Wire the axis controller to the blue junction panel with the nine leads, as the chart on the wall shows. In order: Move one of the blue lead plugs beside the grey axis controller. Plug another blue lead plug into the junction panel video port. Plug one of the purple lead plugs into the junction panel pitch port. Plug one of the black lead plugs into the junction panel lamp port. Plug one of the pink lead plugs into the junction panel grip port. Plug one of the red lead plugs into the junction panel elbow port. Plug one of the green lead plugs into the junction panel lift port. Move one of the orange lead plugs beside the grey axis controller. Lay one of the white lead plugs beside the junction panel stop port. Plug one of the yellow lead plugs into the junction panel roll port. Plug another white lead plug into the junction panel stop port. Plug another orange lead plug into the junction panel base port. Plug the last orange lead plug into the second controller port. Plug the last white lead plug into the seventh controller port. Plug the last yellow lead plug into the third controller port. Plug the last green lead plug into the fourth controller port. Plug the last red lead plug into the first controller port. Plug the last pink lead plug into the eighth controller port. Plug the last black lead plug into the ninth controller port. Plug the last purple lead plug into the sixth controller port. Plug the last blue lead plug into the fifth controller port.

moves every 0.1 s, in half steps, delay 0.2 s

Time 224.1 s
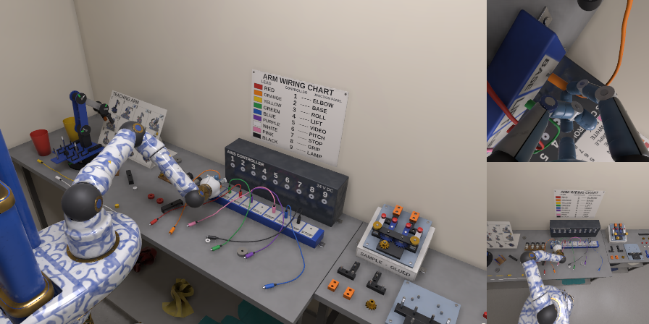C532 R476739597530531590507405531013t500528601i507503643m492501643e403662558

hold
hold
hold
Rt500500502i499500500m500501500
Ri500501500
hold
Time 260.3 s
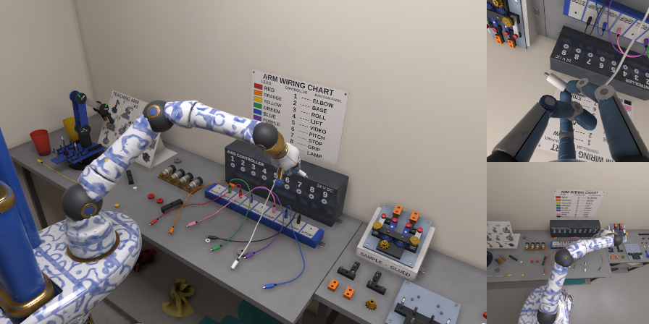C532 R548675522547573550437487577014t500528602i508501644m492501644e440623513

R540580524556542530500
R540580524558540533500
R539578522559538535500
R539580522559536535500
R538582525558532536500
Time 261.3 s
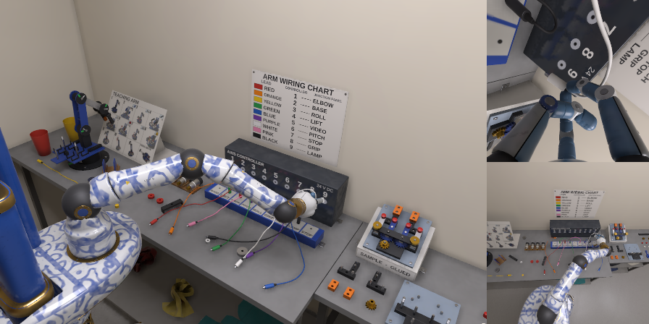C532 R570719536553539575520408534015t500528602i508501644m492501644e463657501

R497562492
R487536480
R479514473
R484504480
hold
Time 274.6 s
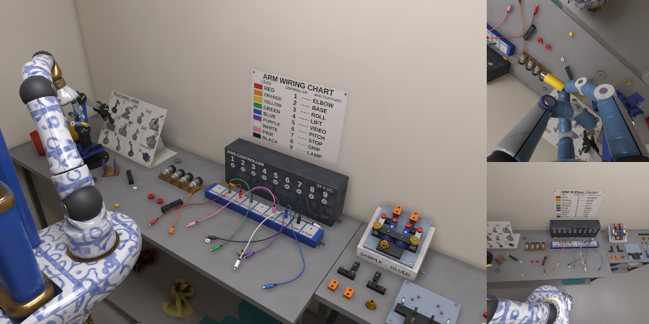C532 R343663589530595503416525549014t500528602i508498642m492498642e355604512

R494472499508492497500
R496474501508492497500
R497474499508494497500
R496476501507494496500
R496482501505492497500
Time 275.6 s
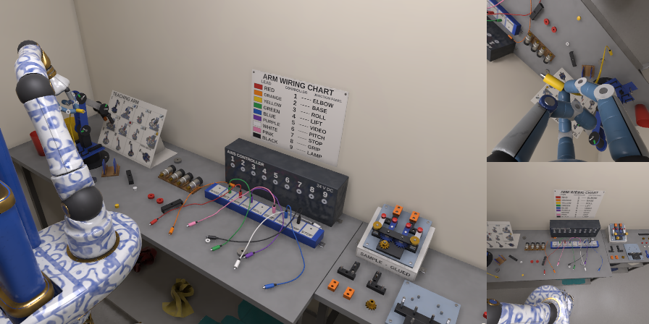C532 R341652589533593517412524542014t500528602i508498642m492498642e357601507

hold
R500500500500498500500
hold
hold
hold
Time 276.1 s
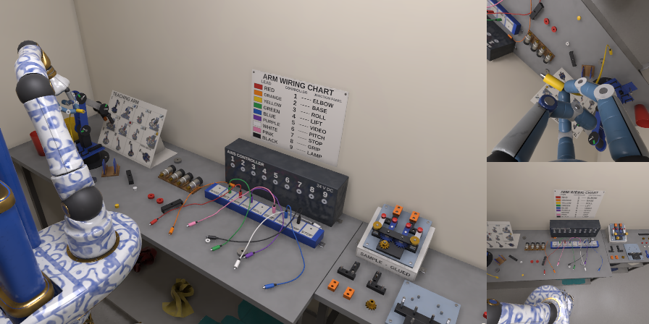C532 R341652589533593517412524541014t500528602i508498642m492498642e357601507

hold
hold
R500484500501498497500
R500466500502496496500
R503448501502494496500
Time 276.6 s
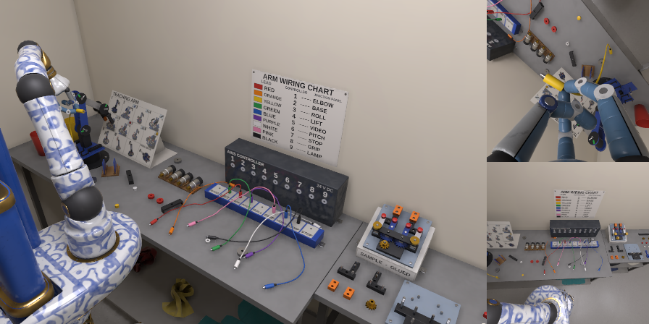C532 R341651589534593517412524541014t500528602i508498642m492498642e357601507

R506434498502494496500
R511432498503494493500e493502500
R517440493502494492500
R527462489500494493500
R539482486498496494500
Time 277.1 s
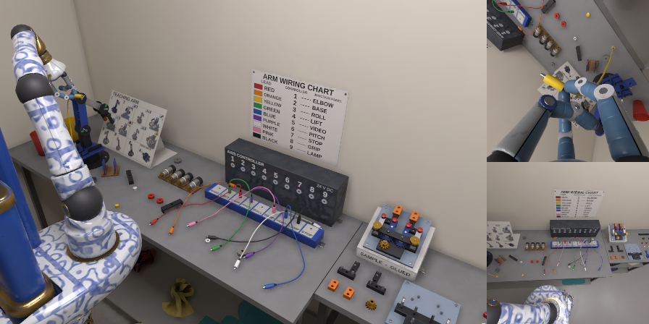C532 R343635589537590522411528536014t500528602i508498642m492498642e357601506

R545492482498496494500
R552496477497494492500
R563496472497496492500
R573496468497496492500
R581498462496496491500
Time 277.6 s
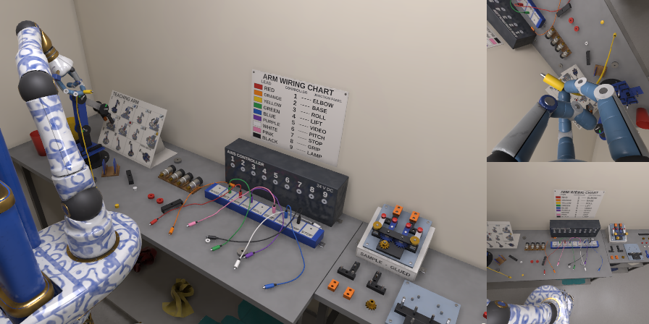C532 R357632584541588522411534531014t500528602i508498642m492498642e366596498

R587498461496496491500
R589498460494496492500
R589498460492498491500
R587496461492498491500
R582496464493496490500
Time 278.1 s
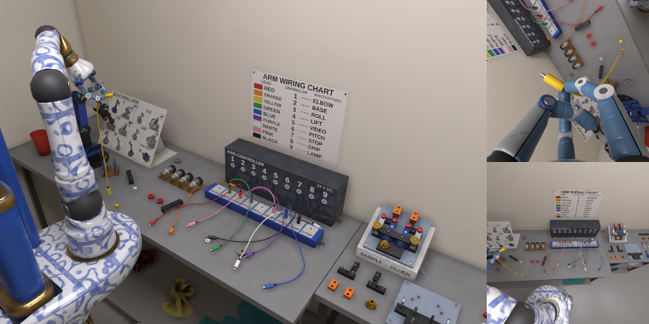C532 R379632574547586521413541526014t500528602i508498642m492498642e378592488

R573498468491498490500
R563498472491498490500
R552498477491498490500
R546498479491498490500
R536498485488500489500
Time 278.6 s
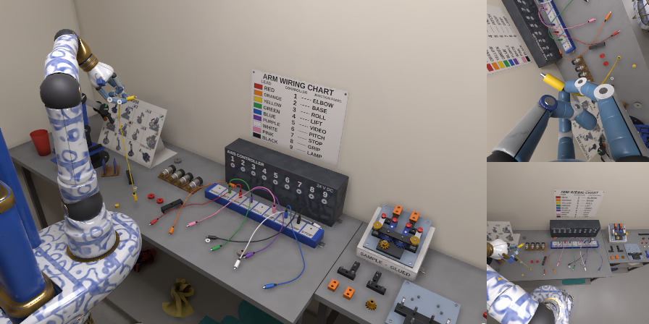C532 R401631564555582516417552519014t500528602i508498642m492498642e390591477

R525498490488500489500
R516502494488498489500
R509506496489498491500
R504504499493500493500
hold
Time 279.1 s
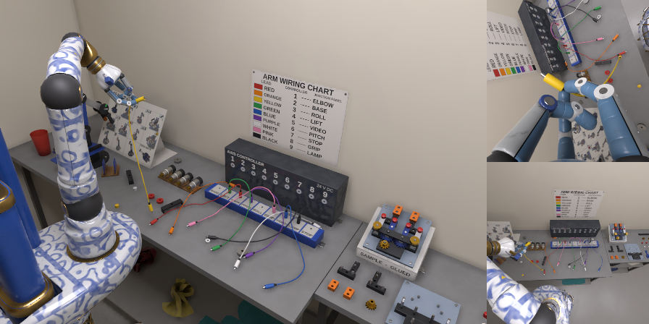C532 R408631561562578508422561512014t500528602i508498642m492498642e389591478

R500500500
R500500500
hold
hold
hold
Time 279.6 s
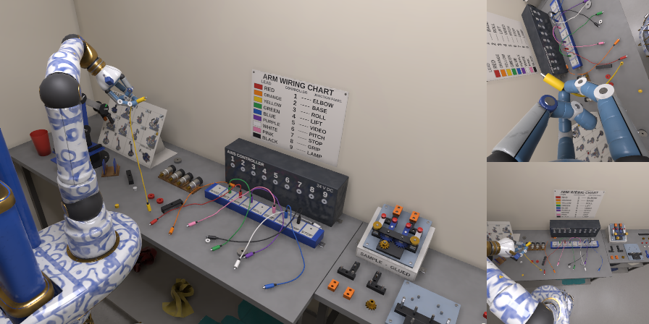C532 R408632561563577507423563512014t500528602i508498642m492498642e388591479

B500499500
B500493500
B501484500
B501474500
B502465500
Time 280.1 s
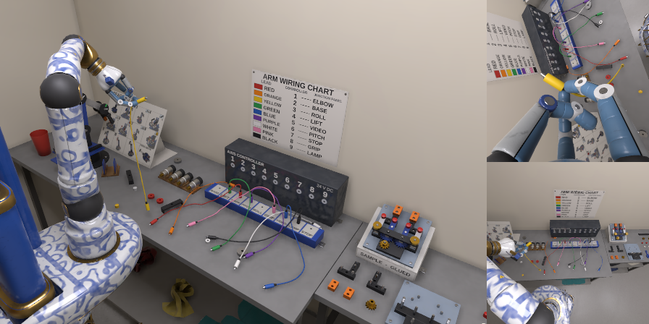C532 R410632560564577506423563511014t500528602i508498642m492498642e391591477

B502457499
B502451499
B502448500
B503446500
B503446499
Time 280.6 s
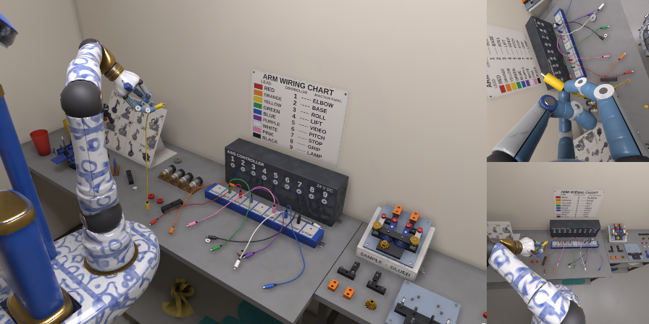C532 R428632547563577506423563512014t500528602i508498642m492498642e406591466

B502449499
B502454500
B502460500
B502467500
B501476500
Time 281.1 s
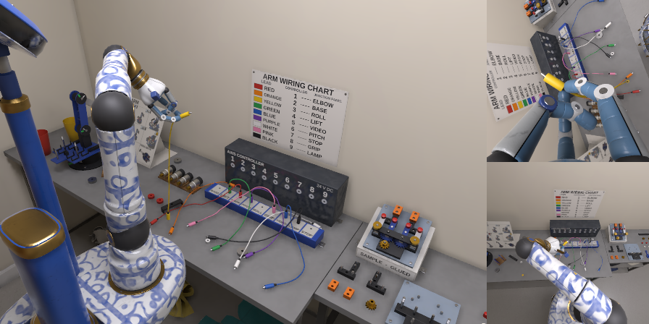C532 R451632531563577507423562512014t500528602i508498642m492498642e429591450

B500487500
hold
hold
hold
hold
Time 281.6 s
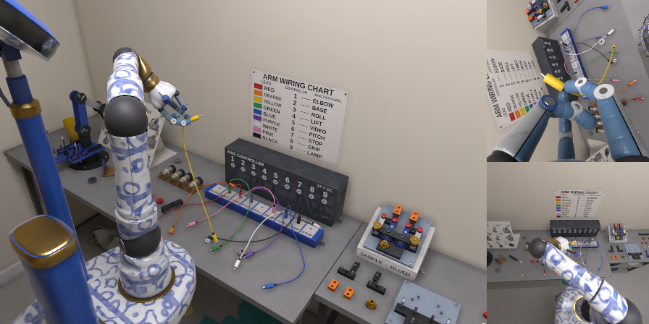C532 R458632526563577506423563512014t500528602i508498642m492498642e438591443

hold
hold
hold
hold
hold
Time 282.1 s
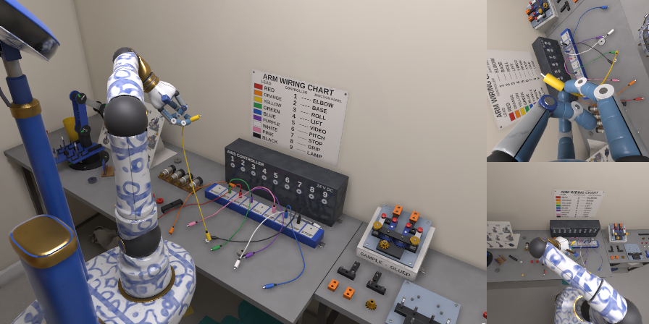C532 R458632526563577506423563512014t500528602i508498642m492498642e438591443

hold
hold
hold
R500530500494498494500
R498562501488498489500
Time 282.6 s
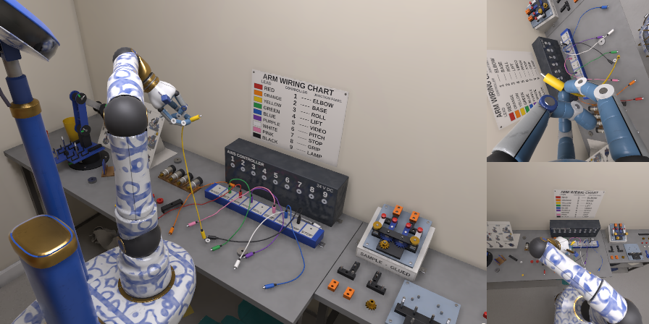C532 R458632526563577506423563512014t500528602i508498642m492498642e438591443

R498572504485500488500
R498568504486500490500
R498548501491500494500
R497524499494498499500
R499508498497500499500
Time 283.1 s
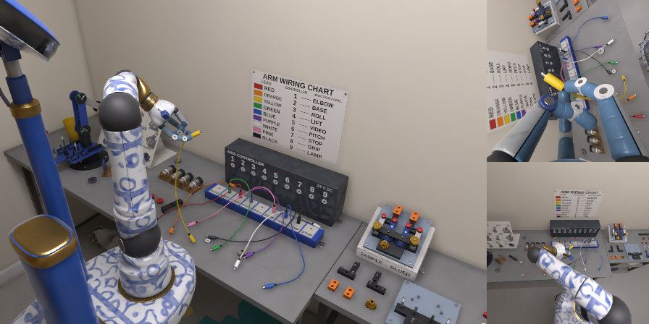C532 R458648526570571498429570504014t500528602i508498642m492498642e433591449

R502502499500500500500
hold
hold
hold
hold
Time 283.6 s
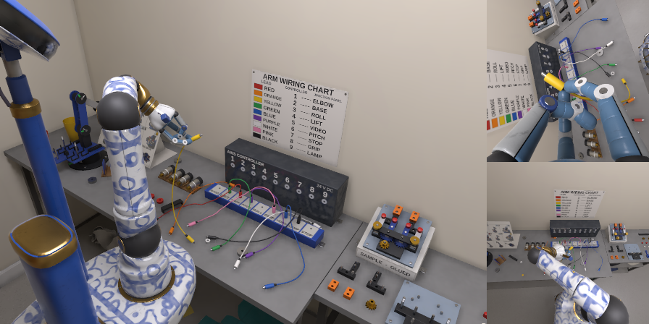C532 R458650526571571498429571503014t500528602i508498642m492498642e432591450

hold
R529494519
R561492541506502501500
R583496555525510505500
R595504559544518509500
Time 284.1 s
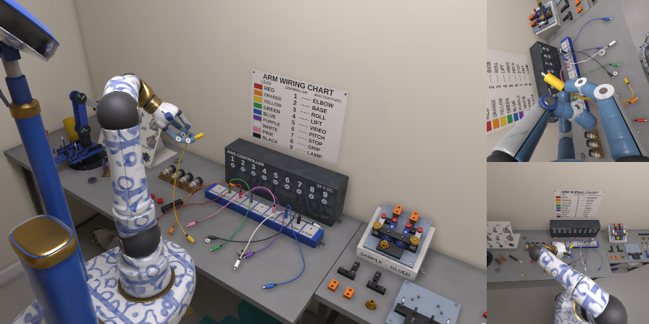C532 R462649529570571498429571503014t500528602i508498642m492498642e432591451

R593520553561522515500
R583536548570526518500
R573554540572528521500
R562566535572528524500
R552570530567526527500
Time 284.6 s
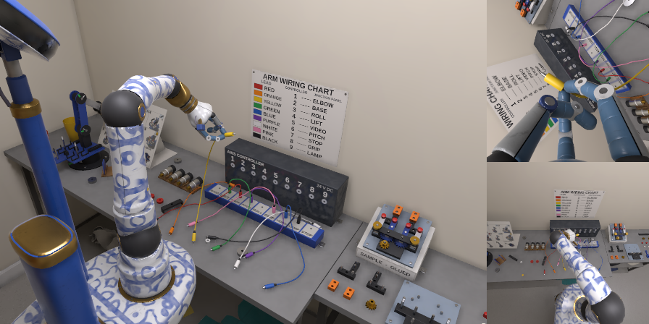C532 R488657546562575523428543554014t500528602i508498642m492498642e434592454

R543568524559522527500
R538564520552520528500
R534560518547518526500
R533558517545516528500
R533558517543516529500
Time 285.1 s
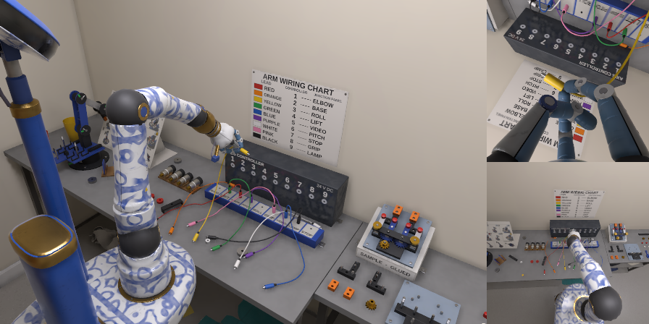C532 R500675554552570549439490579014t500528602i508498642m492498642e435593459

R534558518543516531500
R535560520544516533500e540520555
R539566519546516536500e557528560
R543572521550516541500e568540572
R546580525552516549500e581558581
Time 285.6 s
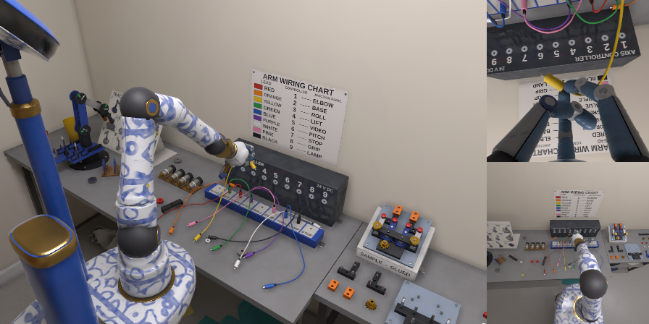C532 R508689560543561567460447575014t500528602i508498642m492498642e438596472

R548586528553514554500
R548592528548512550500
R546596525541510543500
R534594518528504527500
R519592511513500513500
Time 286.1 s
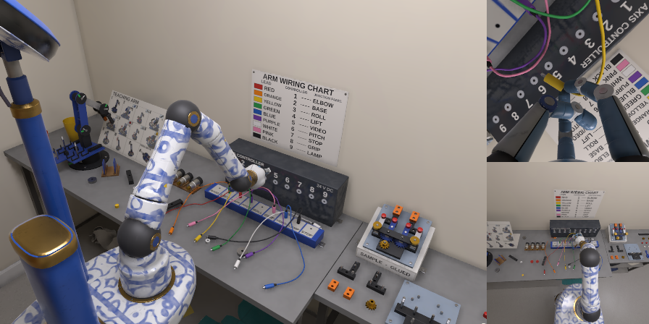C532 R522715569529541586506409541014t500528602i508498642m492498642e466619496

R507582503
R497568495
R487542480e505530518
R477516470
R483504478
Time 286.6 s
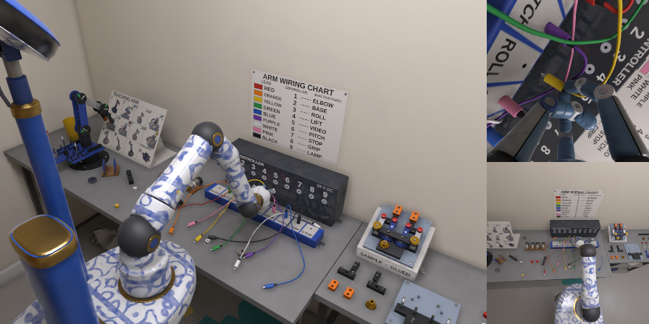C532 R524734568527537589511407536014t500528602i508498642m492498642e476636504

hold
hold
hold
hold
R502506496511500502500
R504512492521500503500
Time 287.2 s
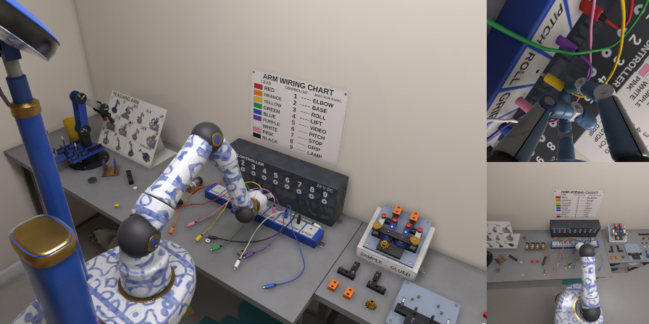C532 R522735566527537589511407536014t500528602i508498642m492498642e475636504

R504514492516500502500
R499514496
R498514494
R498514494
R498512497
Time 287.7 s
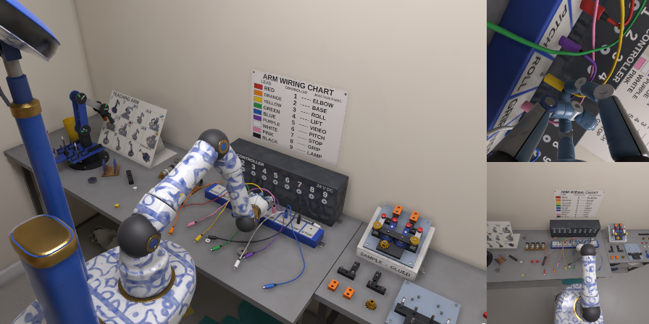C532 R522737565527529592512404526014t500528602i508498642m492499642e480642504

R499508498
hold
hold
R501510502
R501514502
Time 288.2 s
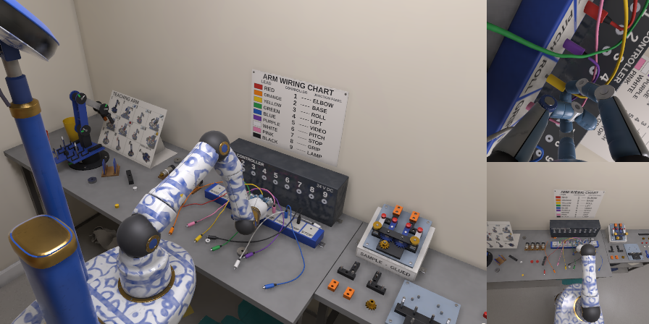C532 R522738564527528592512404526014t500528602i508500643m491501643e481643504

R501520502
R500522500
R499522498t500500499i484492489
R499522498m515489489
R500520500m515489489
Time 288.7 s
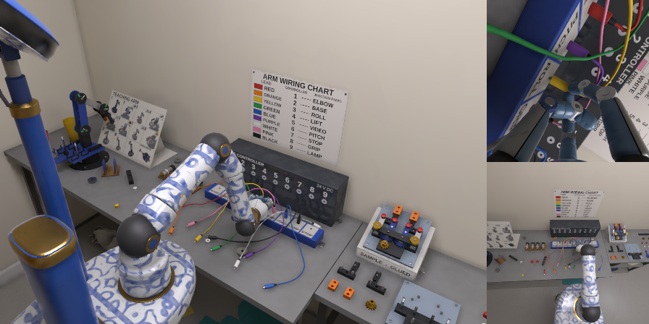C532 R522740564527527592511404525015t500528602i507505644m492506644e481645505

R500516500
R498506501
R498498501t500500501
R501494502
R501494502
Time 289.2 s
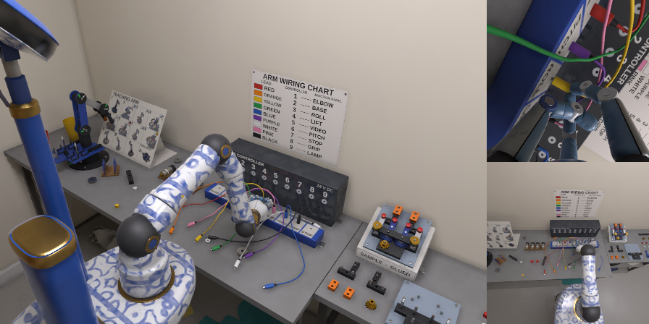C532 R522740564527527592511404525016t500528601i507506644m492507644e481645505

R500498500
hold
hold
hold
R501508497
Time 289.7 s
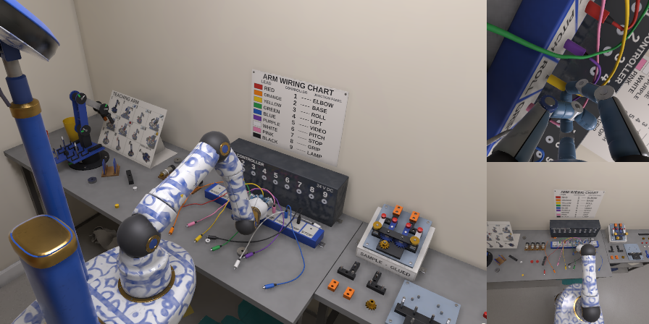C532 R522739564527528592512404526013t500528602i507501643m492501643e481644504

R499514496
R499522496
R499526496
R498528497
R499528498
hold
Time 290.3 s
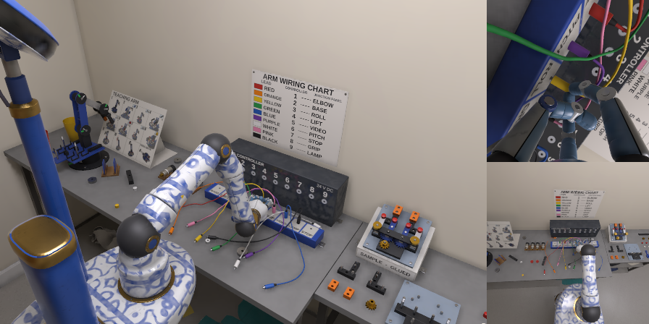C532 R522741563527527592511404525018t500529602i507508644m492508644e482647505

hold
R500508500
R501498502
R499494503
R498494501
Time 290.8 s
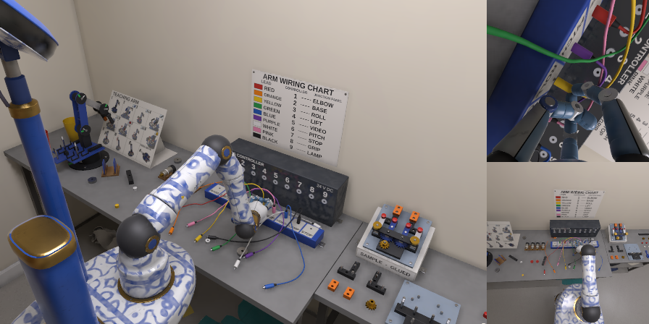C532 R522741563527527592511404525018t500528602i507508644m492509644e482646505

hold
hold
hold
Ri511506501m491505499
Ri509505499
Ri509505499m491505499
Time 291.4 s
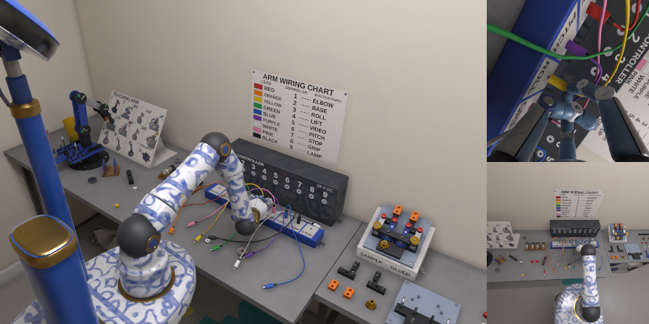C532 R522739564527528592512404526014t500528602i507502643m492503643e481644504

Rt500500499i506504502m495504502
Ri501502504m500501504
Ri498500503m503499503
Ri497499502m504499503
Ri497499501
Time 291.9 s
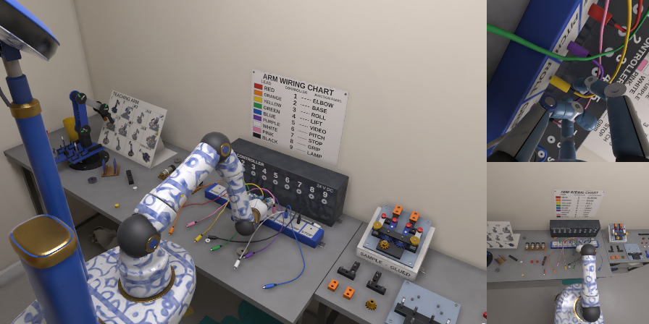C532 R522740564527529592512404526028t500528601i517509645m483508645e481644504

Rt500500501
hold
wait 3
R502500499
hold
hold
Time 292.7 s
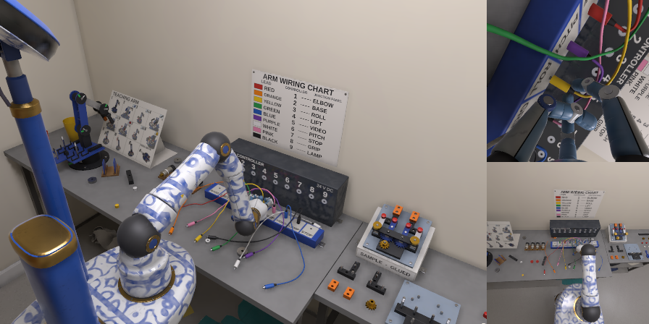C532 R522740564527529592512404526024t500529602i513508647m487508647e481644504

hold
hold
R499500503
R497500507
hold
hold
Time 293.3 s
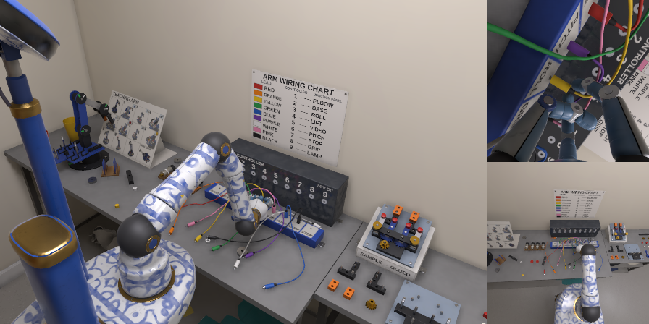C532 R522740564527529592512404526024t500529602i513508647m487508647e481644505

hold
hold
Ri490495497m508495498
Ri485491492m515491492
Rm516491490
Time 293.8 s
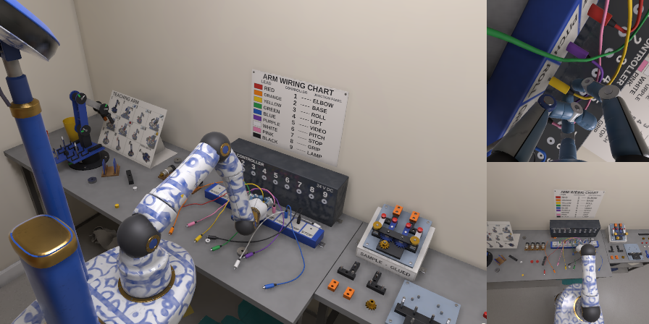C532 R522740564527529592512404526021t500528602i511507646m488507647e481644505

Ri482490487m519490487
Ri481492487
Rt500500499i481493488m517493489
hold
Ri482494489
